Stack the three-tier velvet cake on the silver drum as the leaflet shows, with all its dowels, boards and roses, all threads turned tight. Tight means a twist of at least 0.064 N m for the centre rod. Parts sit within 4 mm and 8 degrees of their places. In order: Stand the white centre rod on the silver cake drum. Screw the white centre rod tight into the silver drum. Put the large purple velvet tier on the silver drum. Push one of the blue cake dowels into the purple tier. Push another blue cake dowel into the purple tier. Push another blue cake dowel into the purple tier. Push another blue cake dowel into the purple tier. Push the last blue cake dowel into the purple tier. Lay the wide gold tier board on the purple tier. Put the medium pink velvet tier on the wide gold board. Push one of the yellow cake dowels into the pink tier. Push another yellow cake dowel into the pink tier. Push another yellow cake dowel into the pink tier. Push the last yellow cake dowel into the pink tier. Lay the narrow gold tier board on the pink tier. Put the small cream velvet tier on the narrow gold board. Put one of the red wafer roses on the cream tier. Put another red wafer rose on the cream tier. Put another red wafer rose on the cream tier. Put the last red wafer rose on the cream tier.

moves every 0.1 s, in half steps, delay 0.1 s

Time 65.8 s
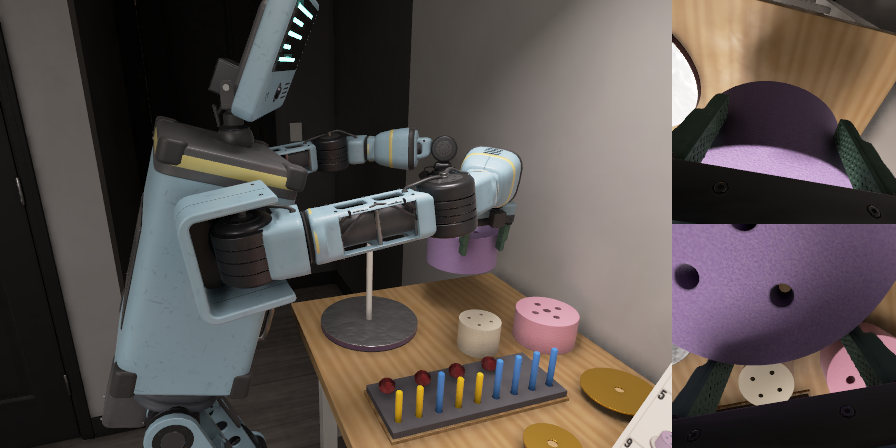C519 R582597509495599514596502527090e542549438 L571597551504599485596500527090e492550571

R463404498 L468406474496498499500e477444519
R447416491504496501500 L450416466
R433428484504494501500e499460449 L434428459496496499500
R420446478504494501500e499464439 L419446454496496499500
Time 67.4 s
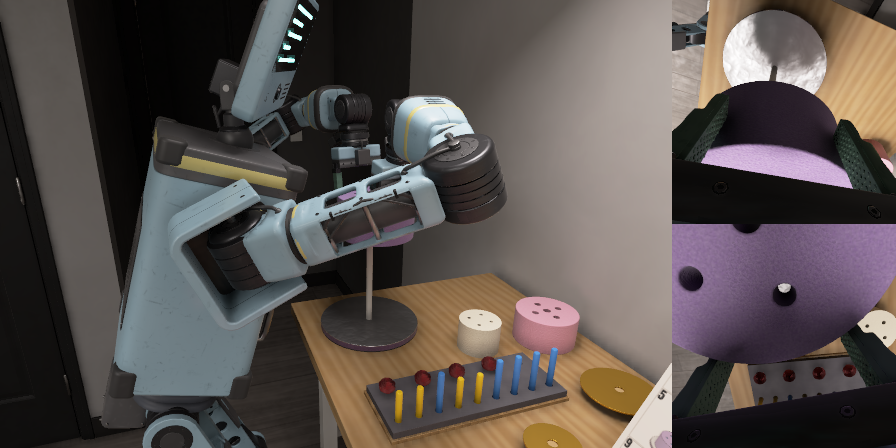C519 R526576486494599513592501539090e540533403 L509577525506599486591500541090e463531597

hold
hold
R492506512 L502506489
R489518517 L500518490
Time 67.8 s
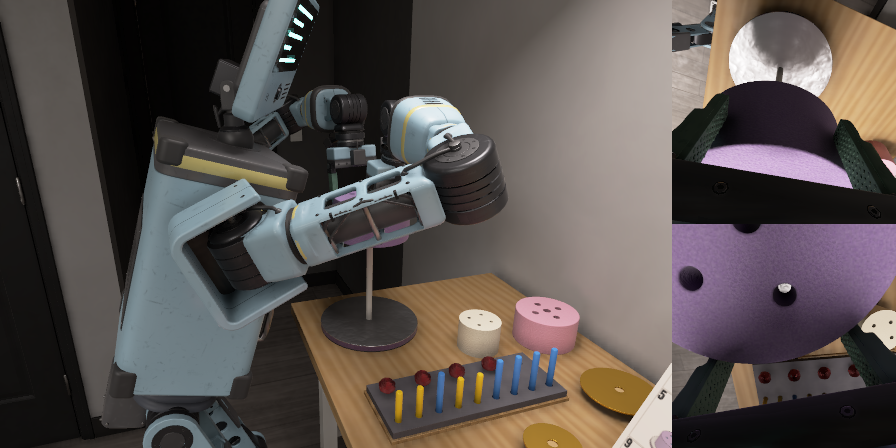C519 R525577485493599512592501539090e540533403 L507577525506599486591500541090e463531597

R491524516 L502524489
R493528516 L504528489
R493540514 L503538487e505516503
R492552512 L503552487e507520503
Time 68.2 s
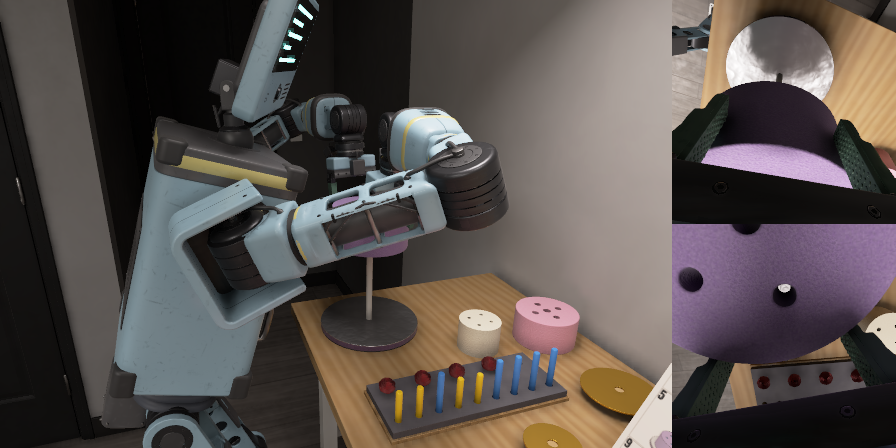C519 R525585486494599512592501539090e541537404 L507585525505599487591501541090e464534598

R492568512 L503568487e509528504
R492582512 L503580487
R492586512e511542502 L505586487
R493588514e509542506 L504588489
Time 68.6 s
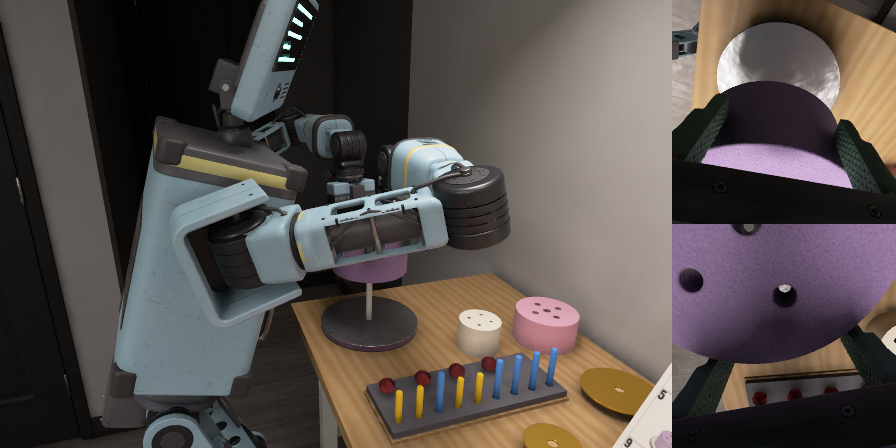C519 R525602486494599512592501539090e544545404 L507603525505599487591500541091e466542599

R493590514e510548508 L504588489
R493588514e508548510 L506588489
R493580514 L506580489
R493570514 L504568489
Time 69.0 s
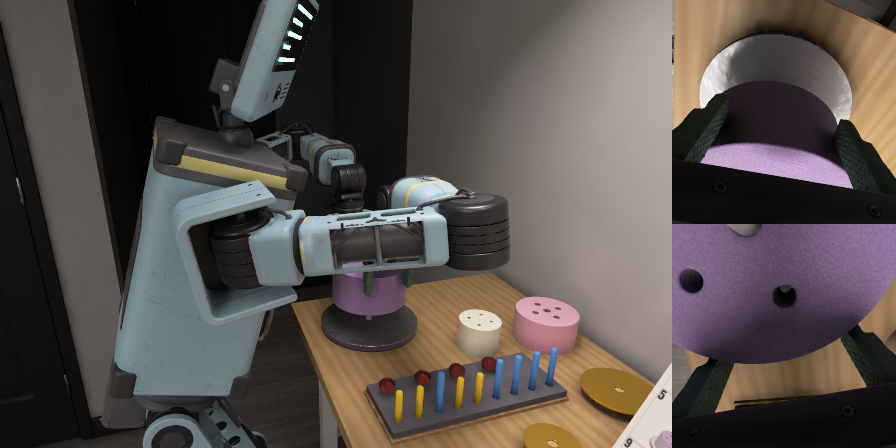C519 R524622486494599512592501539090e545555406 L507622525505599486592501540091e469552600

R495554513 L504554489
R495536513 L506536489
R493524514 L506524489495502497500
R493518514 L506518489
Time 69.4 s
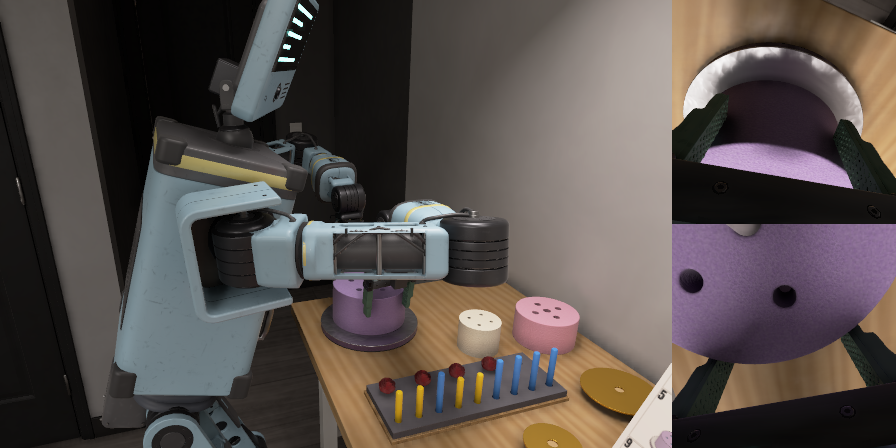C519 R524632486494599512592501539091e546560406 L506632525506599486591500540091e470558599

R495512513 L506510489
R495510513
hold
hold
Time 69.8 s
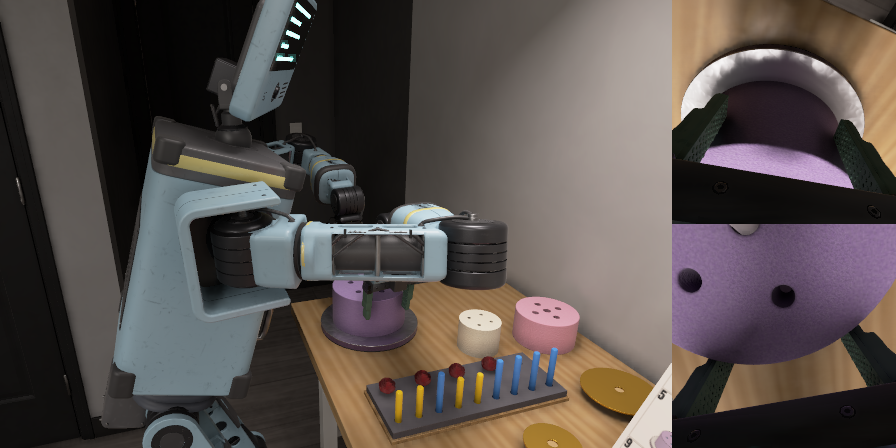C519 R524632486494599513592501539091e546561406 L506632525506599486592500540091e470558599

R499508504 L502508498
R502506498 L499504504
R504492491 L496492511
R507474486 L493474516
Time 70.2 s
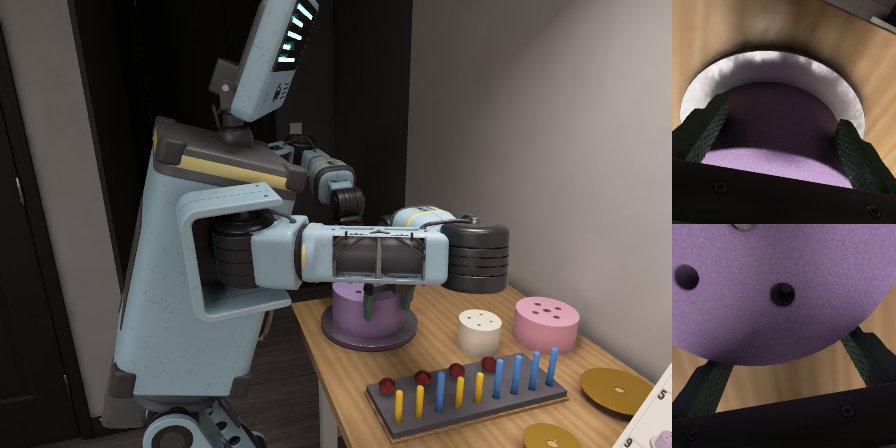C519 R525632485492599514592501540090e546562404 L506633526506599484592501540090e468559601

R507456484 L493456516e478470513
R505450487 L492450512e480466510
R504458489 L494458509
R503472493 L497474507
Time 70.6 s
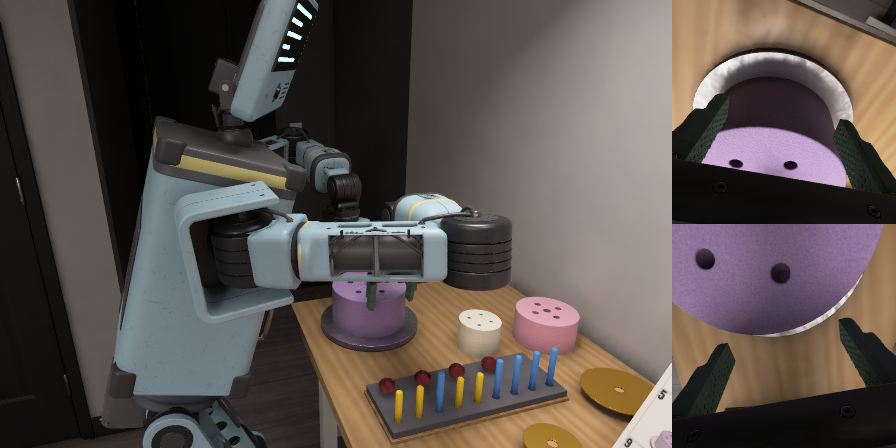C519 R526623482493599515592501540090e544556399 L505623529507598484592500540090e464553603

R501488496 L499486504
R502496500
hold
hold
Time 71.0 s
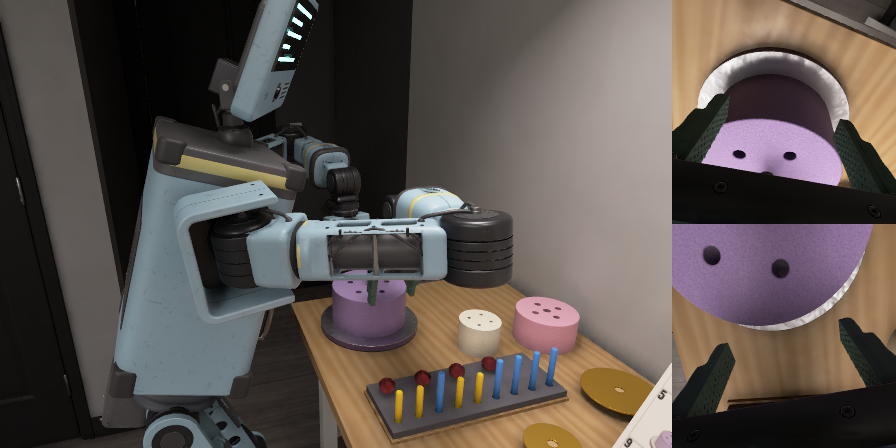C519 R526621482492599515592501540090e544556399 L504621529507598484592500540090e463552604

R503500487498506500460 L501490512
R508498472496514501460e494490473 L498478527
R513496454496522501460e487488460 L495460544500502500500
R515496437496528499460 L494446557
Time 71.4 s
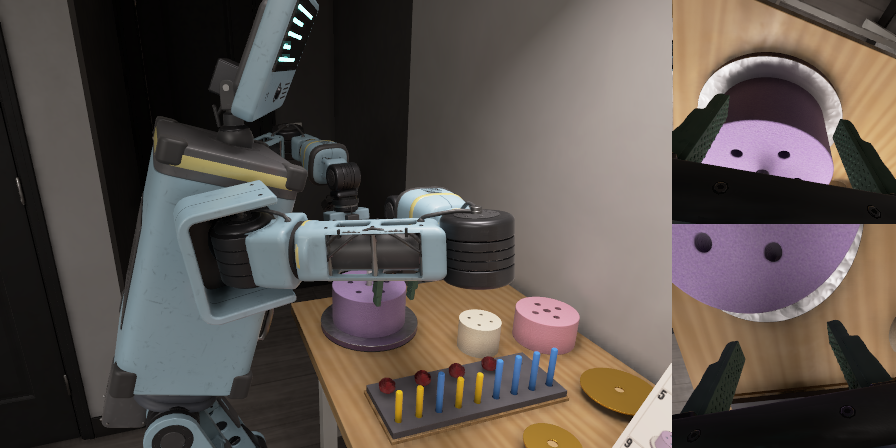C519 R528621476493599513595502530057e543554393 L504616535507598484592500539090e457550607

R518494429494534499469 L496438566502502500500
R519496424492536502500 L495436571502502502500
R521496424492536502500 L493434573500502502500
R521494424492536502500 L493434573500502502500e444480514
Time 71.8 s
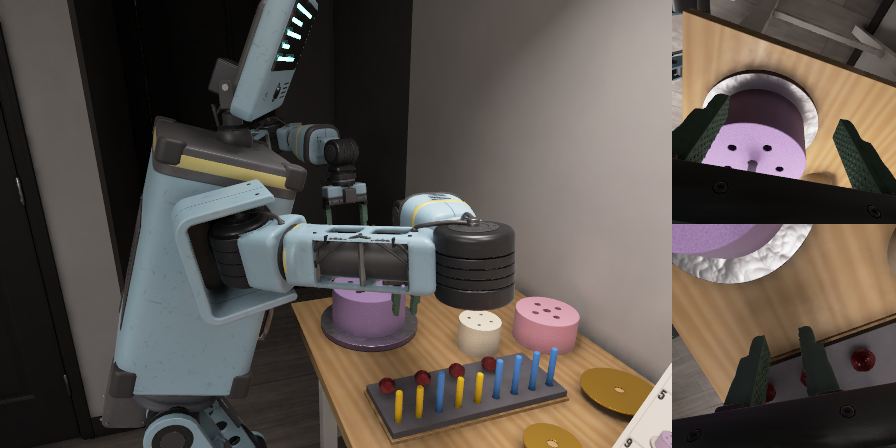C519 R532619457497600509600503500026e537554378 L503600552506599484593501538090e443547612

R519494424494534499500 L493434573502502500500
R520494422494534499500e458498437 L495434571502504500500
R520496422492536502500 L494438567
R521494424492536502500 L495444562
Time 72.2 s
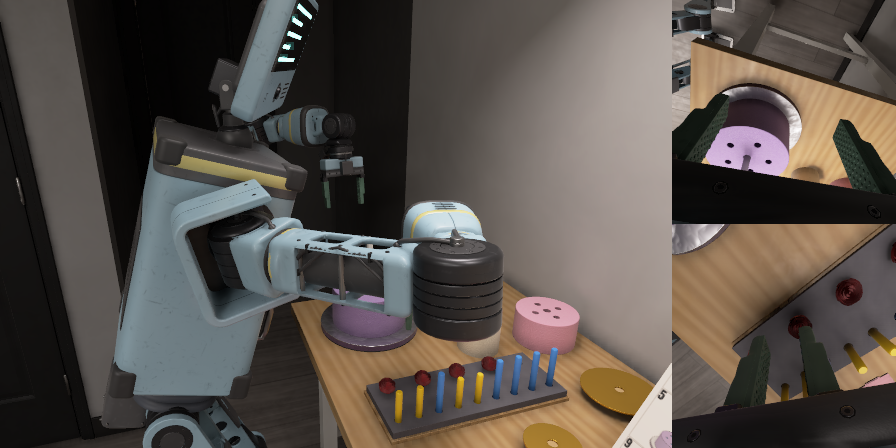C519 R536618442498600505597503476026e527555364 L502587566506599485593500536090e433545614

R521492424492536500500 L497458546502502502500
R519496424492536500500 L498474529
R518504431494532501500 L499488513
R516512439494528501500
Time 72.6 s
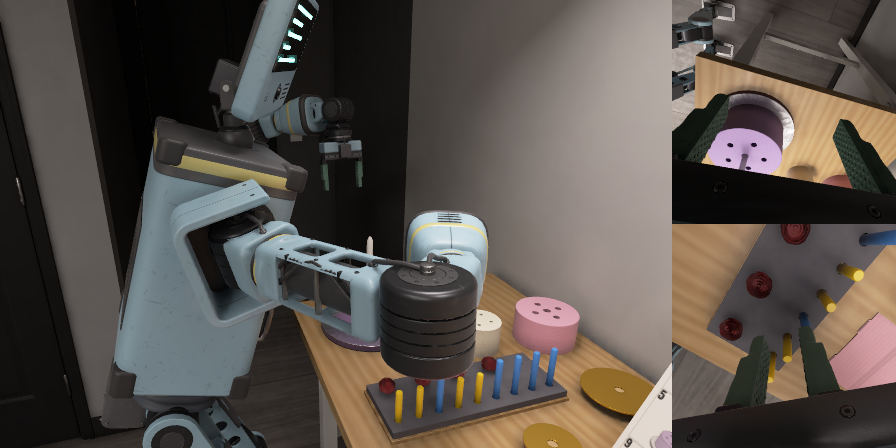C519 R540618424498600500586501449026e517558353 L501581573505599486594500535090e431544614

R511522463496518499500
R503528487
R500520498
R500508500500500500500
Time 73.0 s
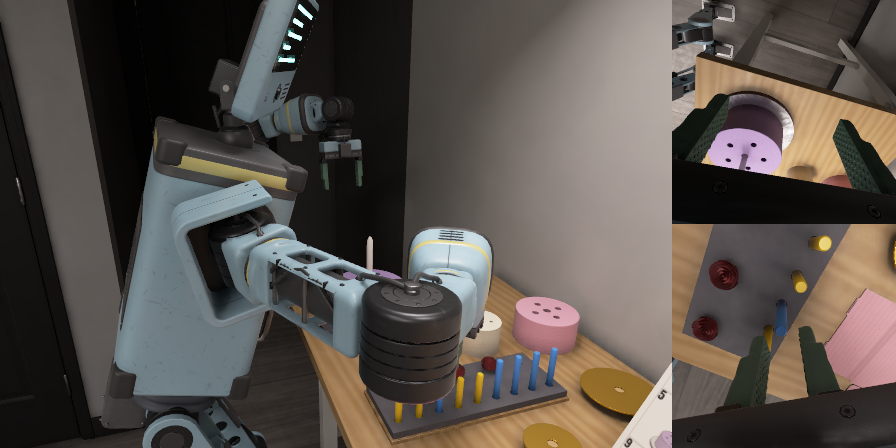C519 R541622421499600499583500445026e514560350 L501581573505599486594500535090e431544614

L500500500
hold
R498502500
R499514504
R499526506
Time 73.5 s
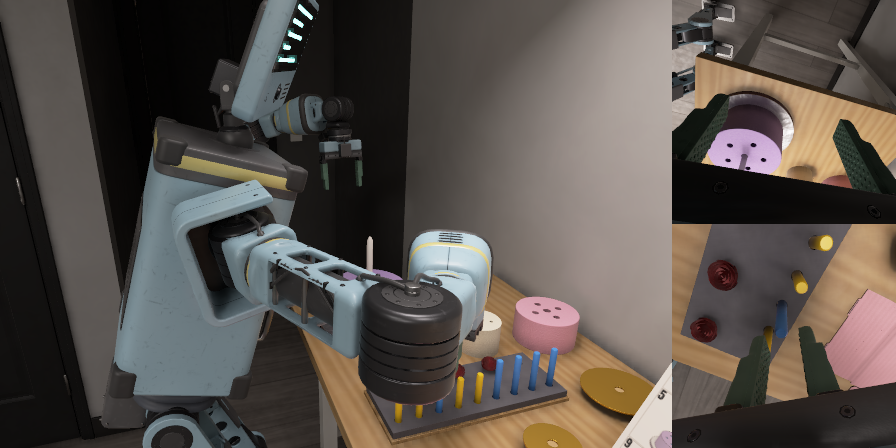C519 R541624421499600499583500445026e514560351 L501581573505599486594500535090e431544614

R499532504e508500507
R500528502
R500516500
hold
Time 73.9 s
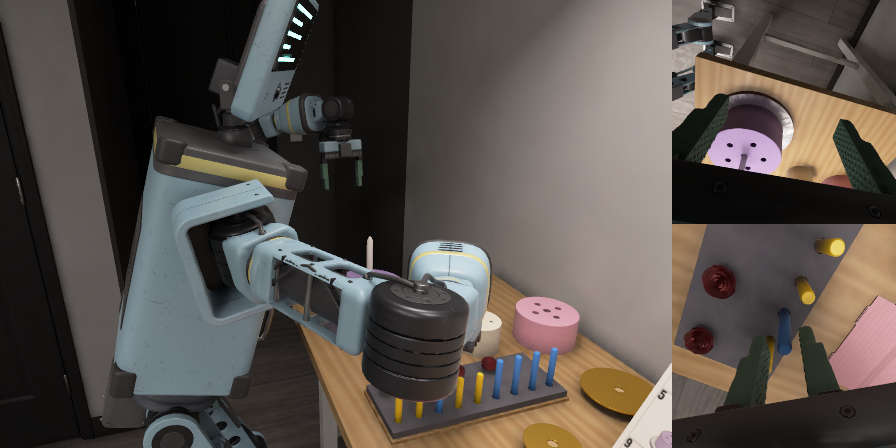C519 R541629422499600499583500445026e516561351 L501581573505599486594500535090e431544614

R500500500
R500500500500500500495
hold
R500500500500500500495
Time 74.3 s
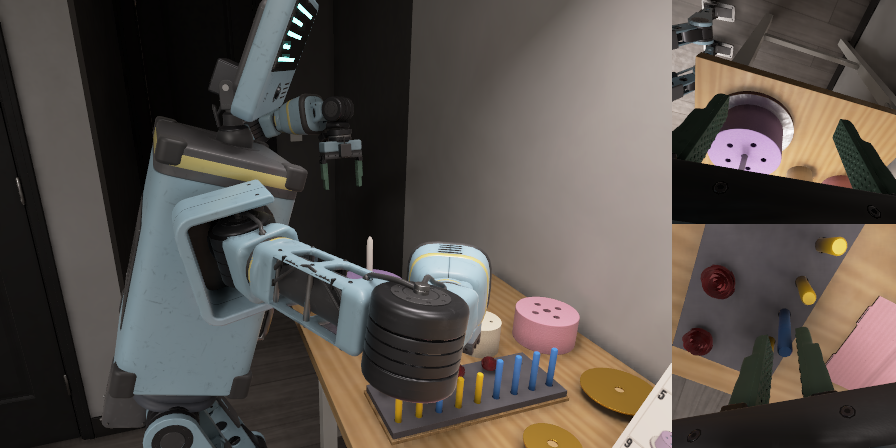C519 R541629422499600499583500445021e516561351 L501581573505599486594500535090e431544614

hold
R500500500500500500495
hold
R500500500500500500497
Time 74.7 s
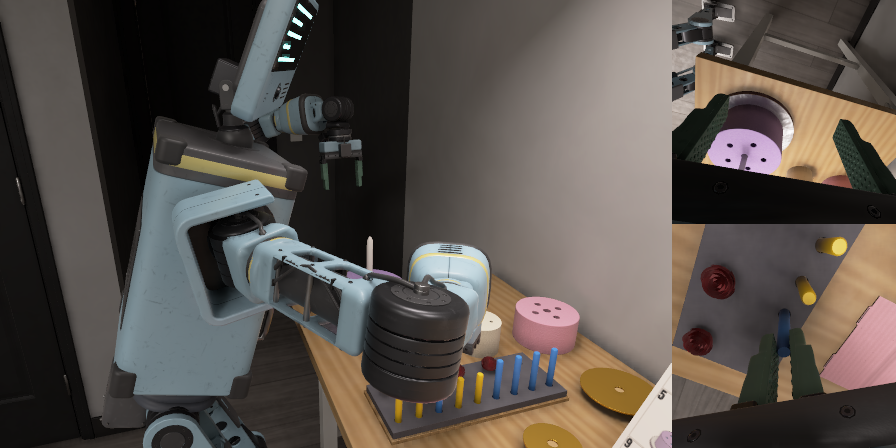C519 R541629422499600499583500445012e516561351 L501581573505599486594500535090e431544614

hold
R500500500500500500497
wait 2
R500482500
R500462502
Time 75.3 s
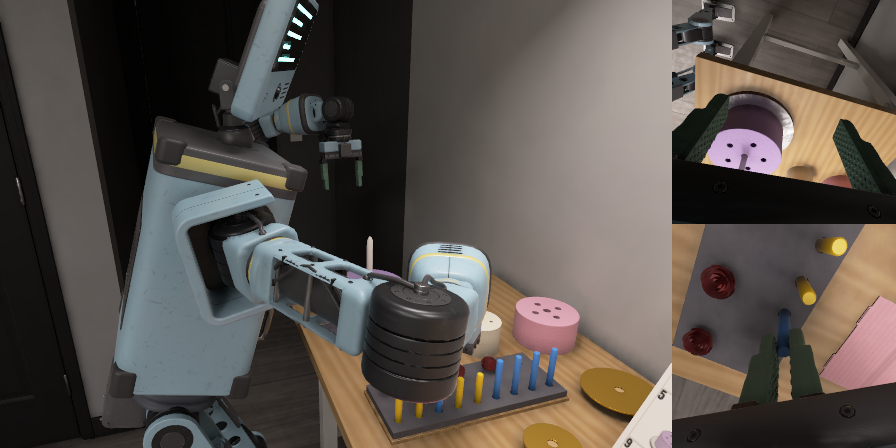C519 R541628422499600499583500444011e515560351 L501581573505599486594500535090e431544614

R497448517500506500500
R492440539500512500500
R488448568500518500500
R485462591500526502500e564460572
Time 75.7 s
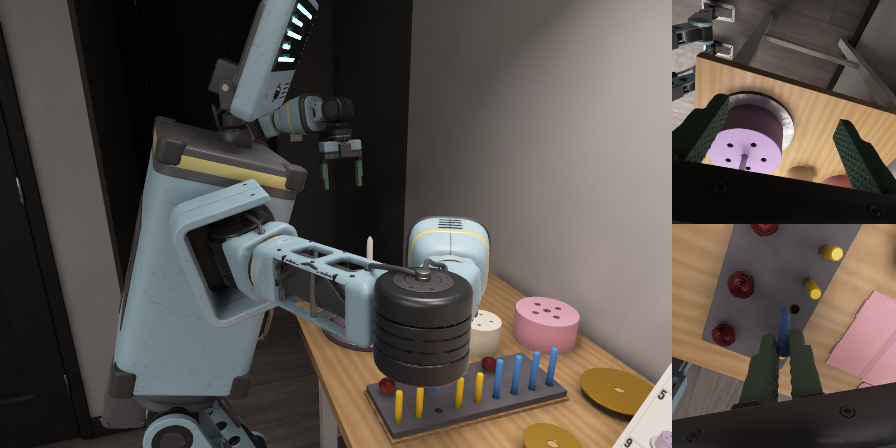C519 R539616430499600499578500438011e521556357 L501581573505599486594500535090e431544614

R483470602500528502500
R483470602500528500500
R482470600500530500500
R482468600500530500500e546462599
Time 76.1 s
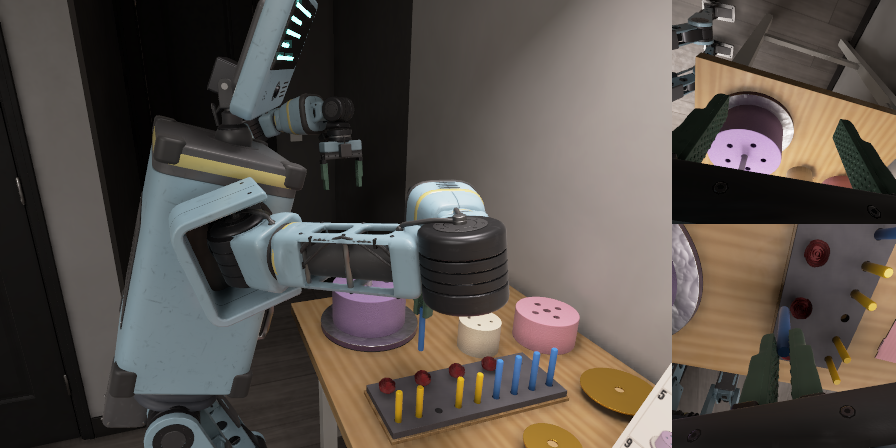C519 R536609453499600498562499422011e535548377 L501581573505599486594500535090e431543614

R483468602502530500500
R483468602502530500500
R482468600500528500500
R482470598500528502500
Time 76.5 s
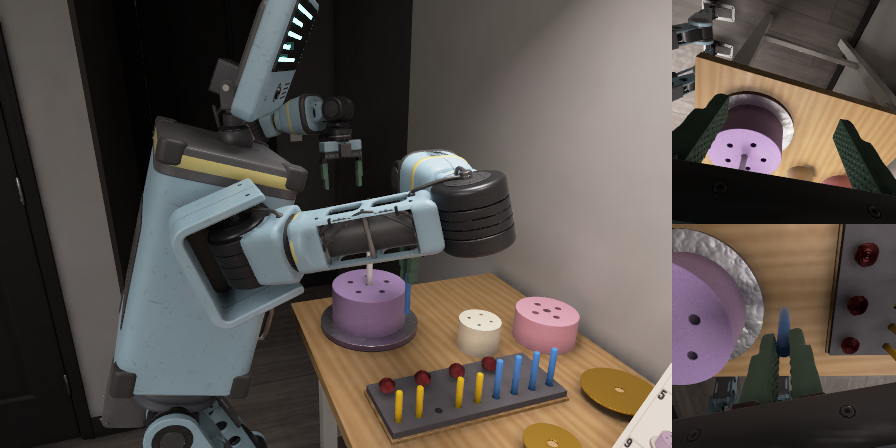C519 R532602475500600498543498410011e542541400 L501581573505599486594500535090e431544614

R482470600502528500500e503470600
R482470600502528500500e495468599
R482468598502528500500
R485474591500526500500
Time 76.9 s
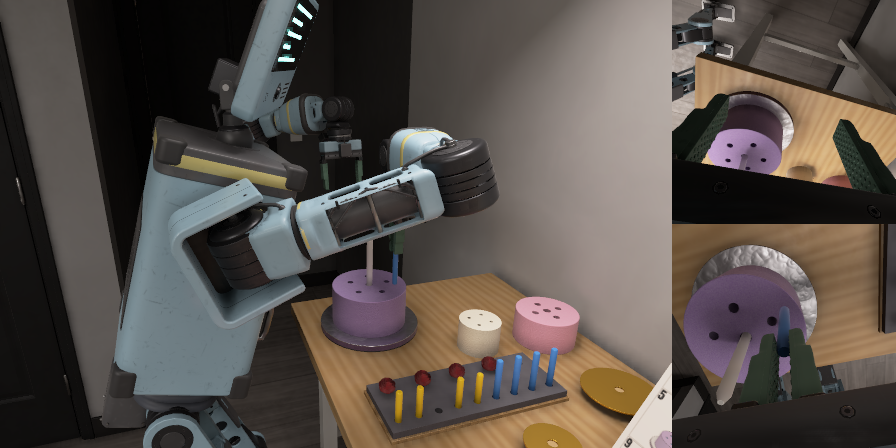C519 R529595497499600498522498403011e541535422 L501581573505599486594500535090e431544614

R489492572500522500500
R492512549502514500500
R497526523502506500500
R499530506
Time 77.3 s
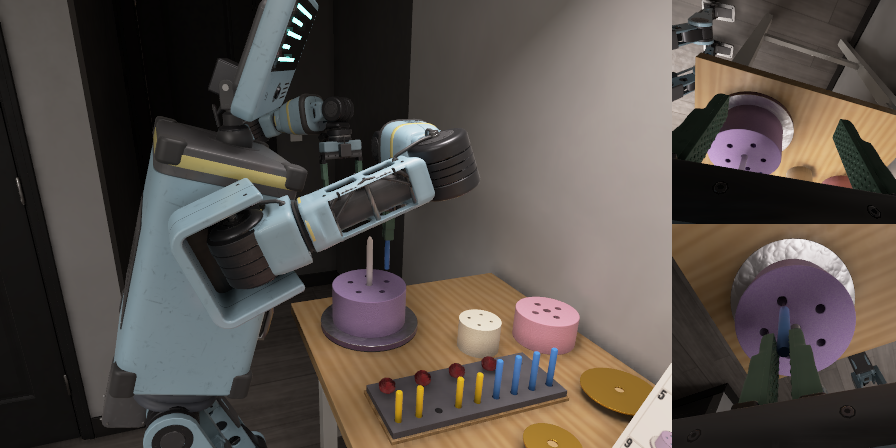C519 R527597509499600498511498401011e540535434 L501581573505599486594500535090e431544614

R500520500
hold
hold
R502510500
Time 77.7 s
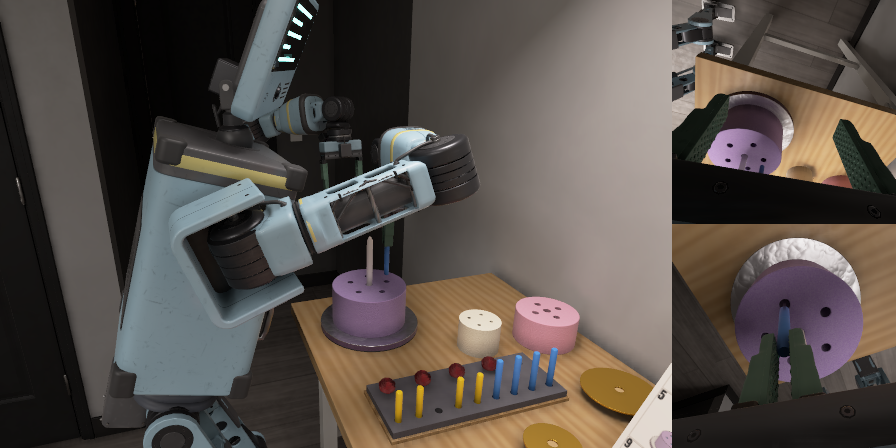C519 R527599509500600498511498401011e540537434 L501581573505599486594500535090e431544614

R504518499e500500500
R502522500e500502502
R500520500
R500520500
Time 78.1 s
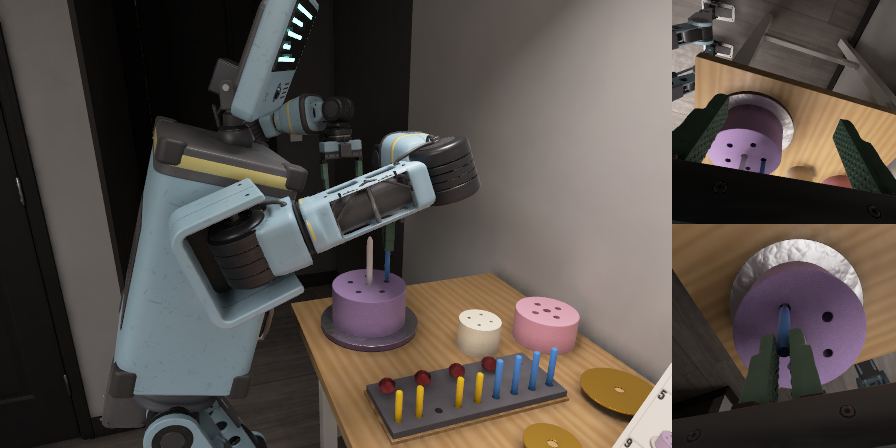C519 R527604509499600498511498401011e540538435 L501581573505599486594500535090e431544614

R502516500
R500510500
R500504500
hold
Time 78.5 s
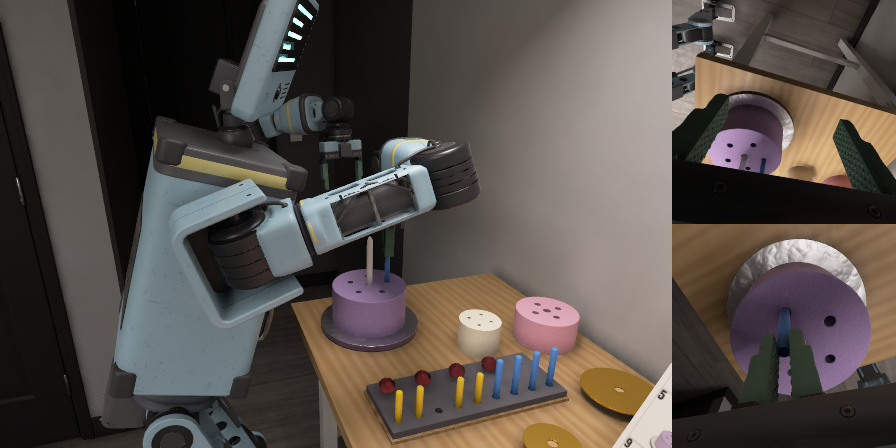C519 R527606509500600498511498401011e541539435 L501581573505599486594500535090e431544614

hold
R498510498
R496522499
R498536498
R498548500
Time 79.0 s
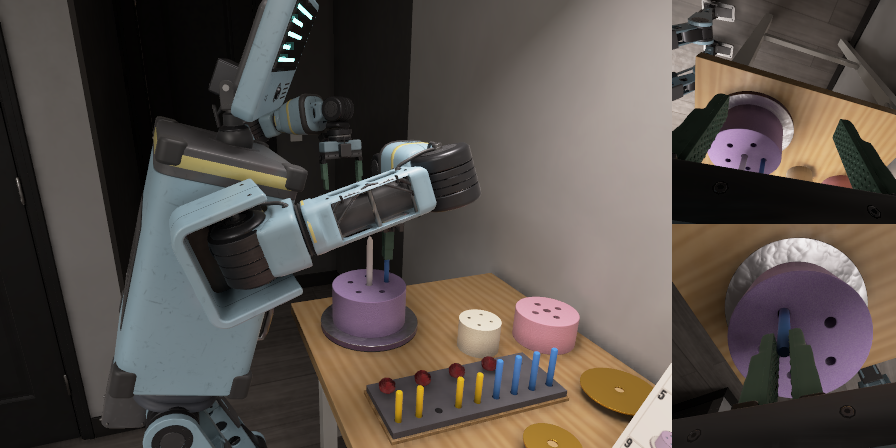C519 R527609509500600498511498401011e541541435 L501581573505599486594500535090e431544614

R500552500
R500550500
R500540500
R500530500500502500511
